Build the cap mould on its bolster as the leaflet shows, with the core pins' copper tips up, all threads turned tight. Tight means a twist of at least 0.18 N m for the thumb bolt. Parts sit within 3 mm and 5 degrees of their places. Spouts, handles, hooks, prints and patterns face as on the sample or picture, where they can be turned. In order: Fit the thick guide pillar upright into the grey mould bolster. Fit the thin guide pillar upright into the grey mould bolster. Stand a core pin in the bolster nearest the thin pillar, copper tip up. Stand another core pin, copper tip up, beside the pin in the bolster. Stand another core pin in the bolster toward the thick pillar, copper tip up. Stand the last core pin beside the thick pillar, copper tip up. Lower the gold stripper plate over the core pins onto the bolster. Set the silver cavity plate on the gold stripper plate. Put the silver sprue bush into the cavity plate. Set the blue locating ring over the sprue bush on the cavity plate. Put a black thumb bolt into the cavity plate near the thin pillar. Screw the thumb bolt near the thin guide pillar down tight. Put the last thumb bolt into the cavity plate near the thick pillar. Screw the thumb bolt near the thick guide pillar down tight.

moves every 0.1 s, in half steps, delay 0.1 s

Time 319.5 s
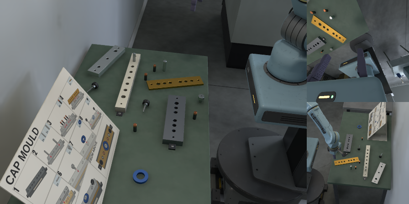C542 R547617523498600506541495591072e598521474

hold
R500504500
R500514500e500514500
R500530500e502530499
R500542500e500542500
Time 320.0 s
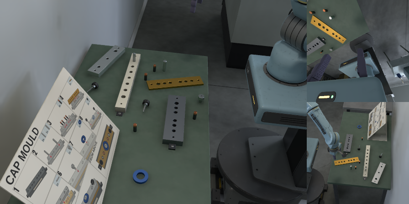C542 R547619523498600506541495591072e598523474

R500552500e494546500
R500550500e494544500
R500544500e498542499
R500538500e502540499
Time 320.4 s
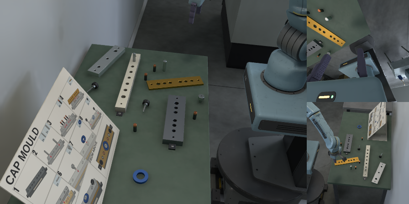C542 R546630523498600506541495591072e597532474

R500542500e500542500
R500540500e501542502
R500540500e502540499
R500540500e500540500
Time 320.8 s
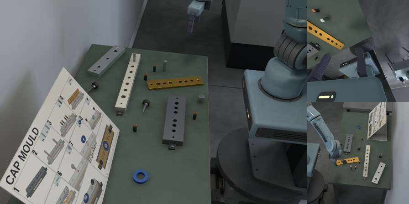C542 R547639523498600506541495591072e597541473

R500540500e500540500
R500536500e504540501
R500528500e511538501
R500514500e509522502
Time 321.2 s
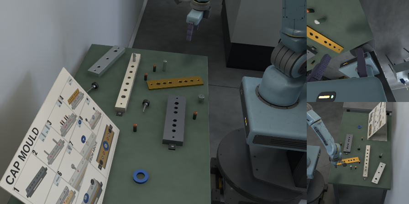C542 R547647523498600506541495591072e597550474

hold
hold
hold
hold
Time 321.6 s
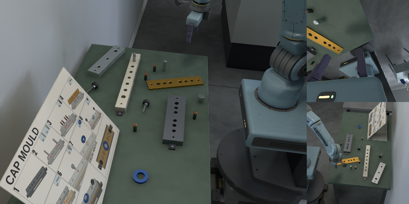C542 R546648523498600506541495591072e599553474

R495498497500498500460
R490498494501494502460
R479498485501486504460
R467500478499478504460
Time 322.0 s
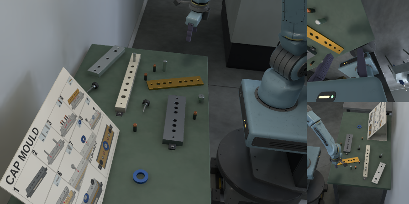C542 R545648522497600506538495592058e599553474

R455508470500472506471
R452514467500470508500
R449518464498468509500
R450520466498468507500
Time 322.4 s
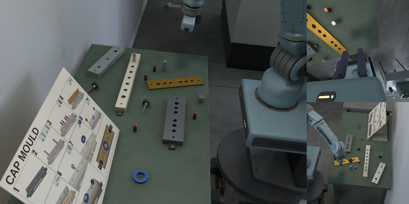C542 R535649516491599505518497598023e596554473

R450524466498468507500
R452526465498470507500
R455530468498472507500
R462530473498476507500
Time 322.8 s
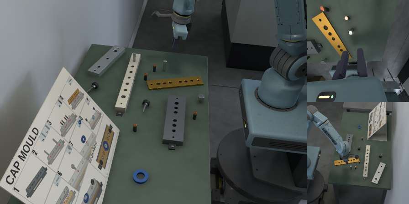C542 R524655508486599500494499600023e589557472

R477522483497484505500
R487514491499492502500
R495508497
hold
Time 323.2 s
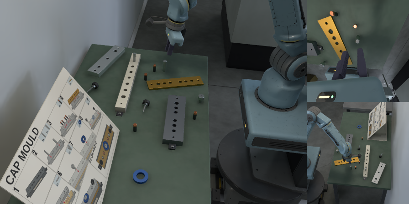C542 R520659505483599497484500599023e584559472

hold
hold
R498504501
R499510502
R497518505500498500500
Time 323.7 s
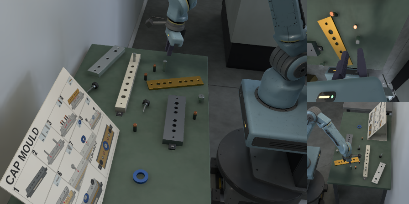C542 R520660505483598497484500599023e583559472

R496524507
R494530508
R496532507
R497536505
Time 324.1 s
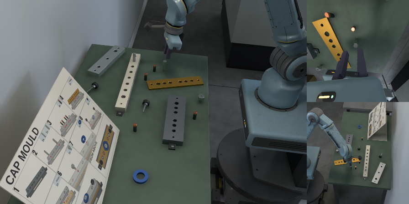C542 R519665507483598497483500599023e579561473

R497538503
R497534497
R499526496
R499514496
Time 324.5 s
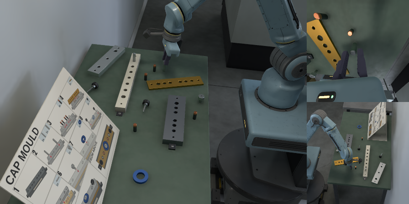C542 R518673507483599497483500599023e574564474

R499508498
hold
hold
R500498500500500500477
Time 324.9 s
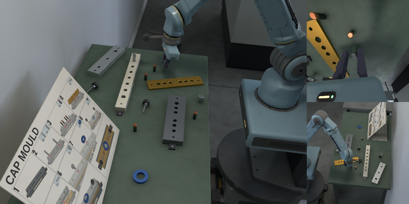C542 R518675506483599497483500599023e572565474

hold
R499500498
hold
hold
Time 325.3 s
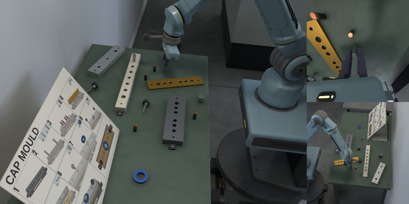C542 R518675506483598497483500599013e572565474

hold
hold
hold
R500494500
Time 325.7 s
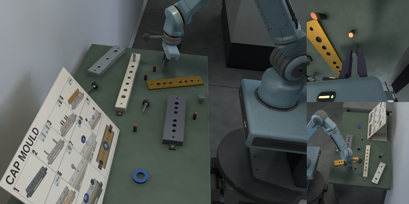C542 R518675506483598497483500599013e572565474

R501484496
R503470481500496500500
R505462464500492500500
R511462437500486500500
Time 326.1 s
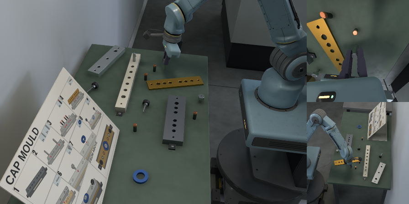C542 R518670503483598497481500598013e575564473

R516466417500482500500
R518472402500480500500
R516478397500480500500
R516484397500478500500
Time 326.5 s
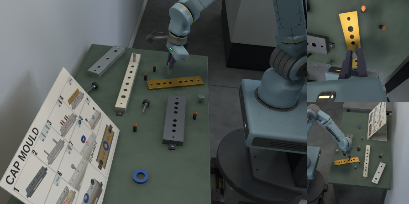C542 R521663485483598495468500595013e585559467

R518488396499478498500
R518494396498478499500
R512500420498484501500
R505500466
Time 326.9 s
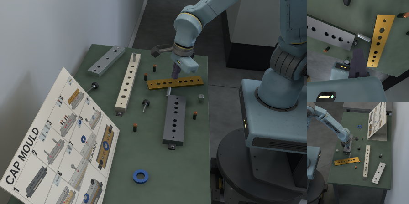C542 R525661462485598492453500588000e593557460

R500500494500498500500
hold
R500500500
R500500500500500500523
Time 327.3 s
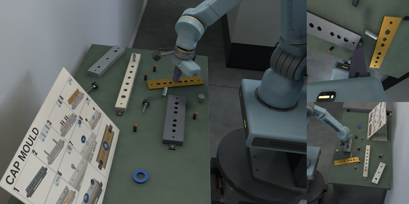C542 R525661460485598491452500588000e594557459

R498500501503494497500
R493502504506484492500
R487510507512466482500
R480518511519448477500
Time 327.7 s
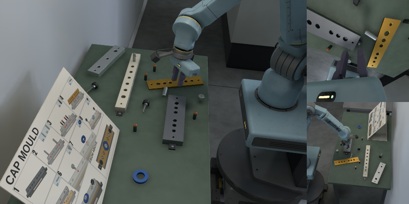C542 R524662461490599494444500583023e593557458

R475526515526438475500
R470530520533432475500
R470534518536434478500
R471534516533440485500
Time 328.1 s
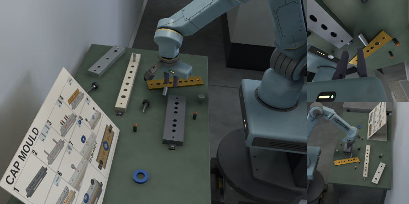C542 R518667464507599514412500548023e580565452

R478528510527454491500
R487518507517472495500
R495508503508488498500
hold
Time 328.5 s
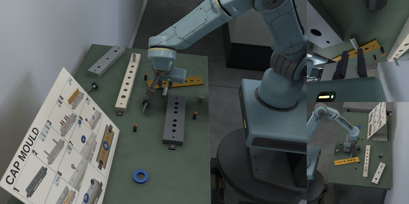C542 R515673466507594533402500520023e574572444

hold
R500500500
hold
R501506502
R501514502
R501524504
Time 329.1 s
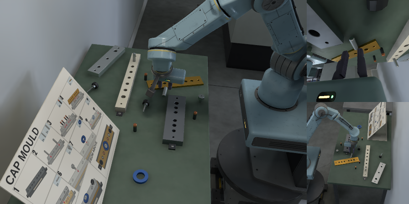C542 R514674467507594533402500520023e574573444

R501532504
R503532503
R503526503
R505516503
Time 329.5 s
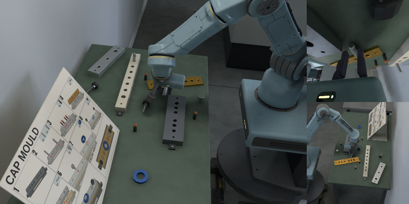C542 R515680468507594533402500520023e571575443

R504508501
hold
hold
R501500502502500499477
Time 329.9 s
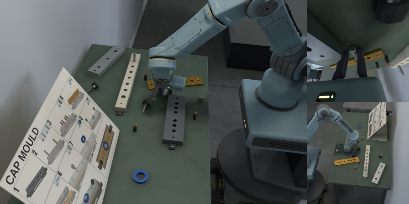C542 R515682468507594533402500520023e570576442

hold
hold
hold
hold
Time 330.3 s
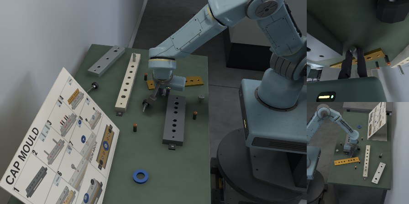C542 R516682468507594534402500520013e570577442

hold
hold
hold
R500492500
